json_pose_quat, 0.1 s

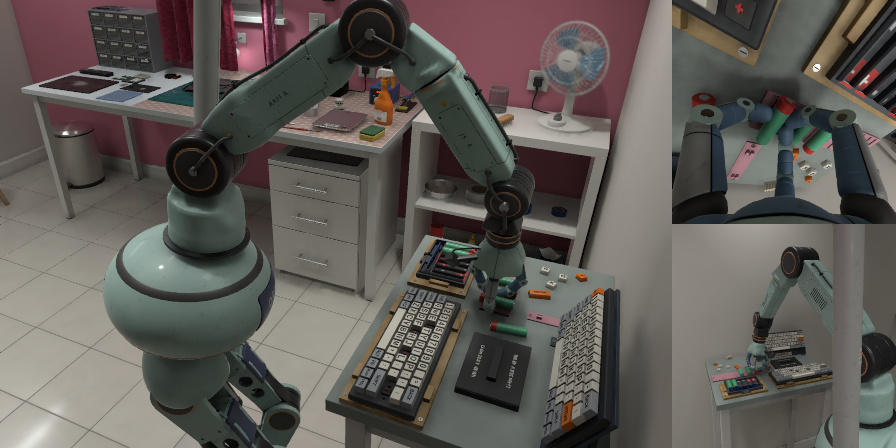R 517 -55 13, 6 14 -99, 40 90 15, 12, tips 0 -23 133, 7 6 134, -7 6 133. Base. Camera 224 -928 675, -1 87 -50, 100 2 0
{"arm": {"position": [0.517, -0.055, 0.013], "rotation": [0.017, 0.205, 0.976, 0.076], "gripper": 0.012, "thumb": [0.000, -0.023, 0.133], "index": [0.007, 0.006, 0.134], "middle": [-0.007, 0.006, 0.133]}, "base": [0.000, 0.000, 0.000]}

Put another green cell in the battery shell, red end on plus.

{"arm": {"position": [0.514, -0.049, 0.029], "rotation": [0.011, 0.206, 0.975, 0.079], "gripper": 0.000, "thumb": [0.000, -0.017, 0.130], "index": [0.002, 0.001, 0.129], "middle": [-0.003, 0.002, 0.129]}}
